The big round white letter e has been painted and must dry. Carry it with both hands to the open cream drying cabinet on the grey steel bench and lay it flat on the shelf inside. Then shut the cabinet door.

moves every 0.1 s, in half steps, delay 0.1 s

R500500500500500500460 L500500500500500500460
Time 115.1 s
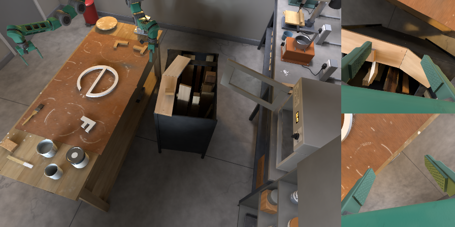C558 R238792555503600494428498431104e286752635 L465792567491599493511508599104e436765652

R506502502499502502460 L491502495496498505460
R518508507496508502460 L479506485491496511460
R533516514492514504500e513524513 L459510474485492521500e498526506
R544524518491520505460 L441514462477488531463
R552526522486522507465 L429514454472484537500
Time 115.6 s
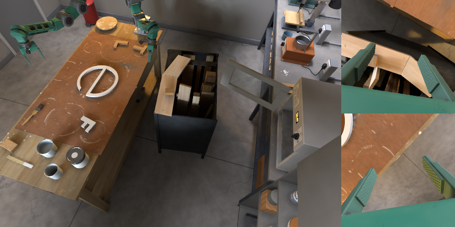C558 R243794556500599490422494437086e290758640 L458793562479596483504518598080e436769653

R556528523486524507500 L427516453471484538500
R555528522486524504500e529538531 L429514454471484538500e486538530
R552526519485524506500e524518528 L427514453470484540500e484538536
R550528521483524504500e529512534 L428512456470484540500e483534540
R552530522479526506500 L429512460471482538500
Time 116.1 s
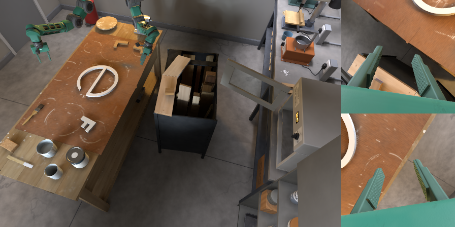C558 R255800561493598480413484454060e300769651 L442797552456580459484537591060e433776659

R552530522479526506500 L431512461471482538500
R552530522481524505500 L432512462473480540500
R552530519479524503500 L433512465473478540500
R549530520477526502500 L433510468474478538500
R552532522477526502500 L434512474475476536500
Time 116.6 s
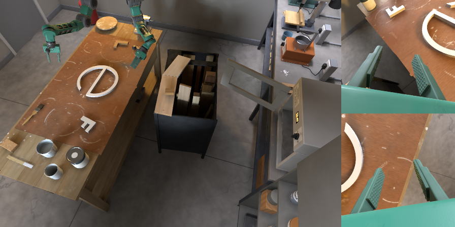C558 R268807566483592466406474477060e312779668 L425799543443552436456546577060e429781670

R552532519476526501500 L434512476475474536500
R554534519473528501500 L434516482479472537500
R553536521472528500500 L436520489482470537500
R553538521469530500500 L437524497486466535500
R553538521467530499500 L437532505492464535500
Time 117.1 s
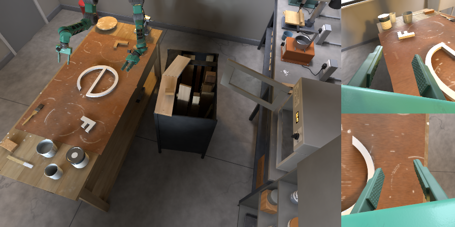C558 R281815571472583452404471506060e321787688 L409803538449522417427539555060e430781684

R555540522464528496500 L440544513500462531500
R556540520463528495500 L442552520510460529500
R552540519464526494500e496502549 L446552528516462524500e570446475
R547538518465526492500e486528558 L451554535525464520500
R541536516467522493500 L458564535531466515500
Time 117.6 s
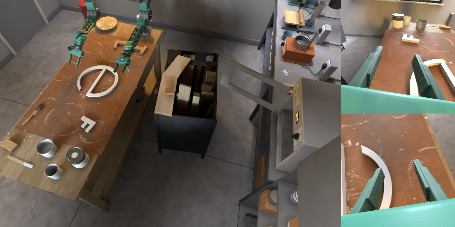C558 R294825576461568438409480536060e322788708 L394814543473518405406517530060e446776687

R538538516469520493500e487512528 L460576539538468513500e528506450
R534532515472518493500e486494517 L461572541538470511500e515520453
R528530513476514491500e487492513 L465568539538474508500e504528457
R522522508479510493500e491492511 L475554531532480505500e496524468
R515518507484508494500e492494506 L481538523523486506500e493518476
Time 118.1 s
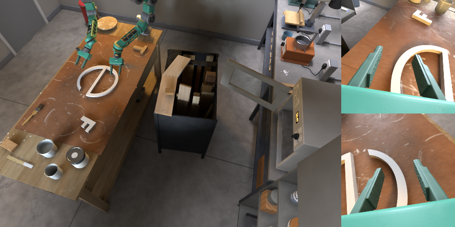C558 R302833579454554430415495552060e318791716 L385831552494544410400502508060e452776675

R509510505 L490522512513492503500e495510488
R506504502497502497500 L496510505
hold
hold
L500500500
R498506499 L500506500
